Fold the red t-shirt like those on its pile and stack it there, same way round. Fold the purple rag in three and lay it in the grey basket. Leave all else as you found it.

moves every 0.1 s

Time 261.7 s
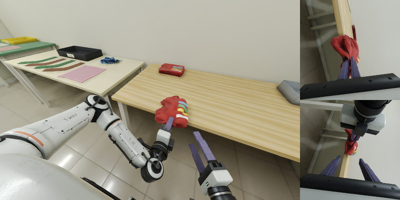C540 R548608309494510599499401510075e603597187 L528609337541515590506401514008e446570320 E524540

hold
hold
hold
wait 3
R497503510501499500500
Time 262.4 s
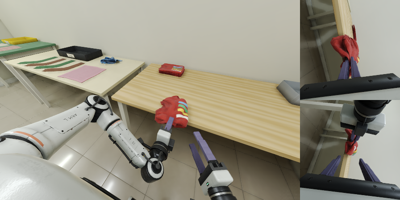C540 R548608309494510599499401510075e603597187 L528609337541515590506401514008e446570320 E524540

R493506519502498500500
R492506523502498500500
R492505522502499500500
R492503522503499500500
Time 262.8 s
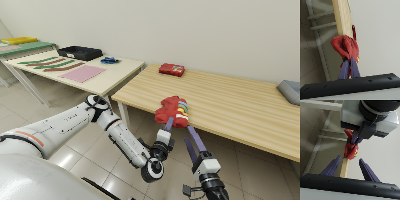C540 R545610319492507599499400507075e599601194 L528609337541515590506401514008e446570320 E524540

R493503521502498500500
R494502521
R495502521e494504521
R495502522500500500500e494503521
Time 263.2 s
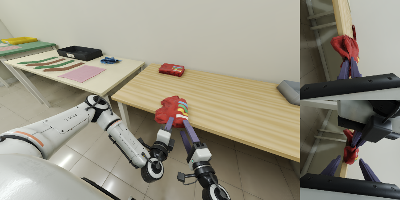C540 R542611329490505599499400505075e595604202 L528608337541515590506401514008e446570320 E524540

R496501522e493502520
R496501521e493502519
R497501519e494502517
R498501512e497501511
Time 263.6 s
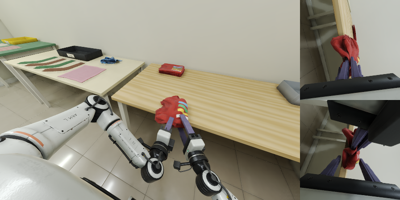C540 R541611338490505599499400505075e592605210 L528609337541515590506401514008e446570319 E524540

hold
hold
R500500499500500500497
R500500500500500500496
hold
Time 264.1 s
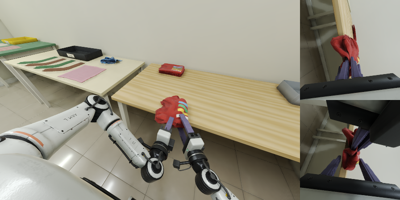C540 R541611338490505599499400505071e592605211 L528608337541515590506401514008e446570320 E524540

R500500500500500500497
hold
R500500500500500500497
hold
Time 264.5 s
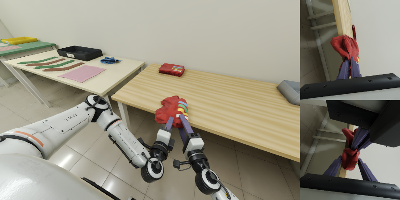C540 R541611338490505599499400505065e592605211 L528608337541515590506401514008e446570320 E524540

R500500500500500500497
hold
R500500500500500500497
hold
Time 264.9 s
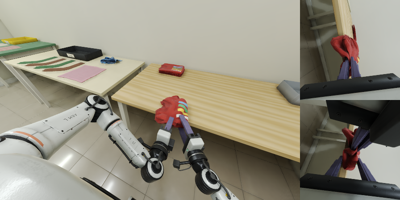C540 R541611338490505599499400505059e592605211 L528608337541515590506401514008e446570320 E524540

R500500500500500500497
hold
R500500500500500500497
hold
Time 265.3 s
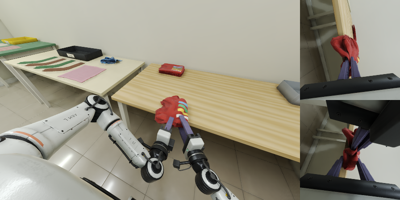C540 R541611338490505599499400505053e592605211 L528608337541515590506401514008e446570320 E524540

R500500500500500500497
hold
R500500500500500500497
hold
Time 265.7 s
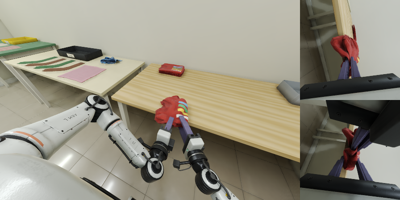C540 R541611338490505599499400505047e592605211 L528608337541515590506401514008e446570320 E524540

R500500500500500500497
hold
R500500500500500500497
hold
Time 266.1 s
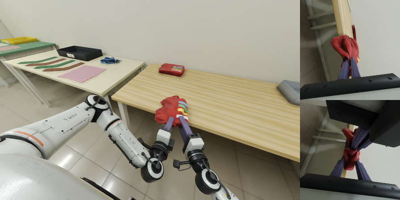C540 R541611338490505599499400505041e592605211 L528608337541515590506401514008e446570320 E524540

R500500500500500500497
hold
R500500500500500500497
hold
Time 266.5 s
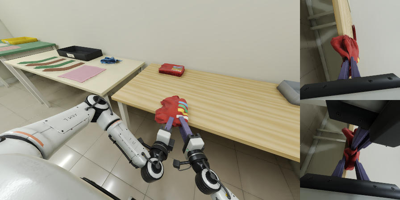C540 R541611338490505599499400505035e592605211 L528608337541515590506401514008e446570320 E524540

R500500500500500500497
hold
R500500500500500500497
hold
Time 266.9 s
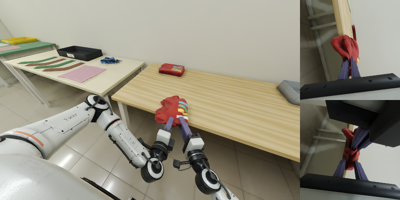C540 R541611338490505599499400505030e592605211 L528608337541515590506401514008e446570320 E524540

R500500500500500500497
hold
R500500500500500500497
hold
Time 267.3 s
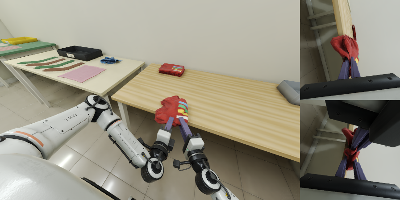C540 R541611338490505599499400505024e592605211 L528608337541515590506401514008e446570320 E524540

R500501500500500500497
hold
R500501500500500500497
R500500500 L500500500501500499500
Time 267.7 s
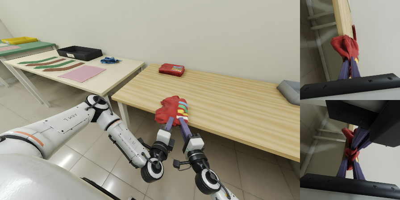C540 R541611338490505599499400505019e592605211 L528608337541515590506401514008e446570320 E524540

hold
hold
L500499500500500500500
hold
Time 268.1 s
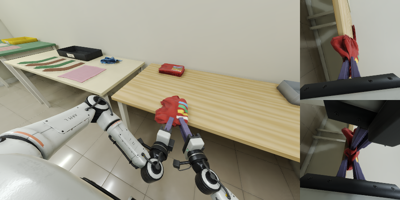C540 R541611338490505599499400505019e592605211 L528608337541514590506401513008e446571319 E524540

hold
hold
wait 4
R502500498499502500500
R505500495499504500500
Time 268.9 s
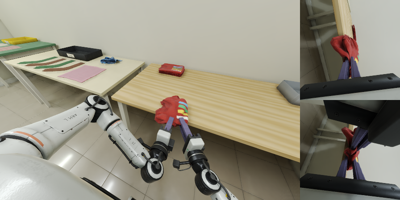C540 R541611338492505600499400505019e592605211 L528608337541515590506401513008e446571319 E524540

R505499494499504500500
R506499494499504500500
R505499494499504500497
R505498495499504500496
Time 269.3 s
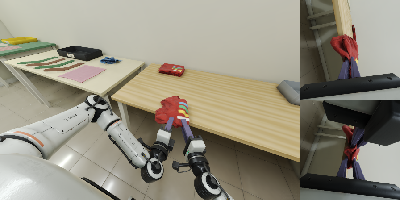C540 R543611335498507600500400507019e591606209 L528608337541514590506401513008e446570320 E524540

R505497495499505500509
R505498494500505500500
R505498494500504500500
R505498495499504500500
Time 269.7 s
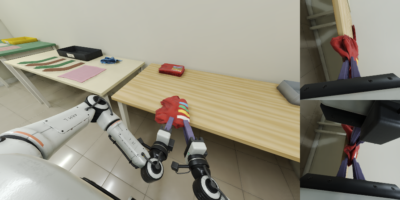C540 R546610332505508600500400508018e590607207 L528608337541514590506401513008e446570320 E524540

R505498495499504500500
R504498495500504500497
R503499497500503500496
R501500499500501500509
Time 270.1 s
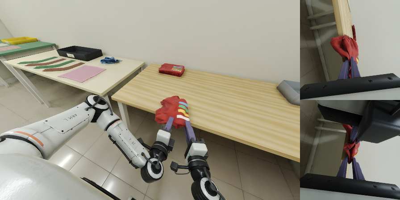C540 R547609331510509599501400509014e589607206 L528608337541514590506401513008e446570320 E524540

hold
R500500500500500500497
R500500500500500500497
hold
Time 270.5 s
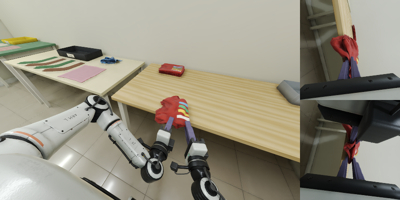C540 R547609331510509599501400509012e589608206 L528608337541514590506401513008e446571319 E524540

hold
R501499500500500500497
hold
R500500500500500500497
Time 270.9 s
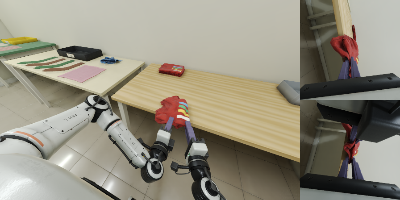C540 R547609331510509599501400509008e589607206 L528608337541514590506401513008e446571319 E524540

hold
R500500500500500500497
hold
R500500500500500500497
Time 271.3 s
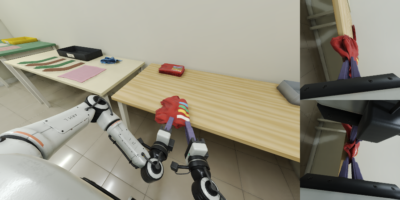C540 R547609331510509599501400509007e589607206 L528608337541514590506401513008e446571319 E524540

hold
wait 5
R500500499500500500496
R500500499500500500497
hold
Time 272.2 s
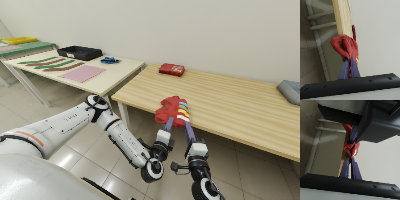C540 R547609331510509599501400509008e589607206 L528608337541514590506401513008e446571320 E524540

R500500500500500500509
R500500500500500500497
R500500500500500500540
R500500500500500500540
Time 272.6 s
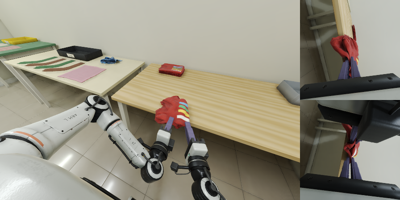C540 R547609331509509599501400509007e589607206 L528608337541514590506401513008e446571319 E524540

R500500500500500500540
R500500500500500500540
R500500500500500500531
hold
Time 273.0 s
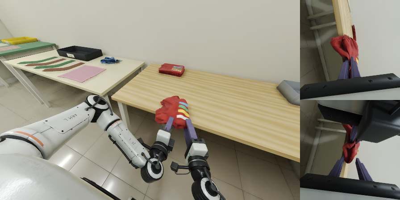C540 R547609331509509599501400509047e589607206 L528608337541514590506401513008e446571320 E524540

hold
hold
hold
R499500501
R498500502500498500500
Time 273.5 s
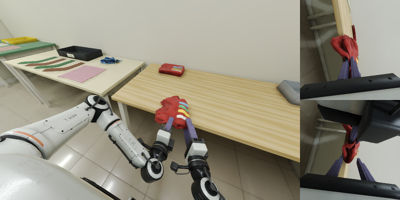C540 R547609331509509599501400509055e589607206 L528608337541514590506401513008e446571320 E524540

R496500504501497500500
R495501506501497500500
R492501508500497500500
R490501510500497500500
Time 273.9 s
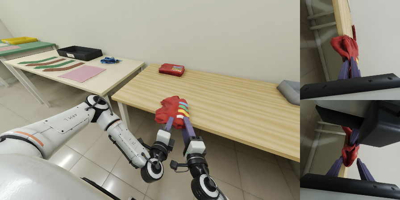C540 R544609334505508600500400508055e589607208 L528608337541514590506401513008e446571319 E524540

R488501512501497500500
R487502513501497500500
R490502510e497499511
R495501504500499500500
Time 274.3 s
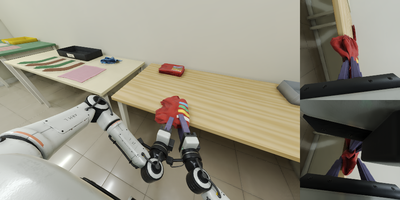C540 R540610339501507600500400507055e586608213 L528608337541514590506401513008e446571319 E524540

hold
R501500500500500500493
hold
hold
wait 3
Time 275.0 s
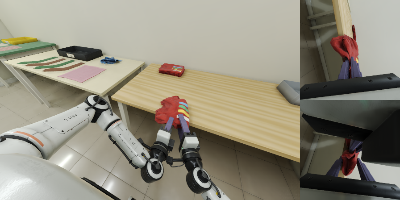C540 R540610339501507600500400507054e587607213 L528608337541514590506401513008e446571319 E524540

hold
R500500500500500500493
hold
R500500500500500500493
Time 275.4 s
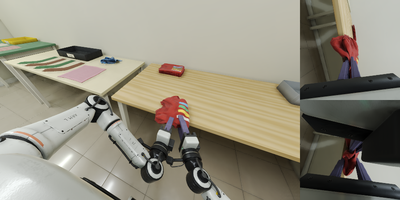C540 R540610339501507600500400507041e587607213 L528608337541514590506401513008e446571319 E524540

hold
R500500500500500500493
hold
R499500500500500500493
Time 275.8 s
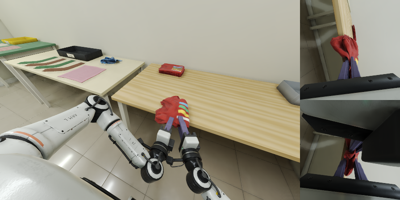C540 R540610339501507600500400507028e587607213 L528608337541514590506401513008e446571319 E524540

hold
hold
hold
hold
R500500500500500500497
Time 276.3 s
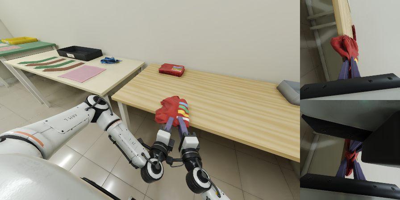C540 R539610339501507600500400507019e586607213 L528608337541515590506401513008e446571319 E524540

R500500500500500500509
R500500500500500500497
hold
hold
hold
